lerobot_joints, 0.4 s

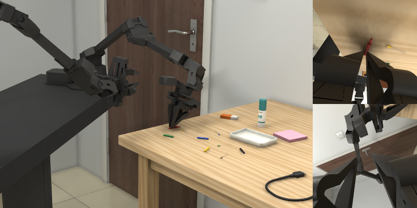R joints 49 27 107 145 46 122, 388 28 183, 29 95 -6, -13 -2 -99, 30. L joints 30 57 49 32 81 -114, 491 102 17, -33 -42 -85, 71 -70 7, 5. Camera 861 -1506 548, -24 93 -27, 97 26 1
{"right_j1.pos": 48.5, "right_j2.pos": 26.7, "right_j3.pos": 106.8, "right_j4.pos": 144.9, "right_j5.pos": 45.7, "right_j6.pos": 121.6, "right_grip.pos": 46, "left_j1.pos": 29.7, "left_j2.pos": 57.3, "left_j3.pos": 48.6, "left_j4.pos": 32.0, "left_j5.pos": 81.1, "left_j6.pos": -113.5, "left_grip.pos": 8}

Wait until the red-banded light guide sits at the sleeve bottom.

{"right_j1.pos": 48.5, "right_j2.pos": 26.7, "right_j3.pos": 106.8, "right_j4.pos": 144.9, "right_j5.pos": 45.7, "right_j6.pos": 121.6, "right_grip.pos": 46, "left_j1.pos": 29.6, "left_j2.pos": 57.5, "left_j3.pos": 48.6, "left_j4.pos": 32.4, "left_j5.pos": 80.7, "left_j6.pos": -113.9, "left_grip.pos": 2}
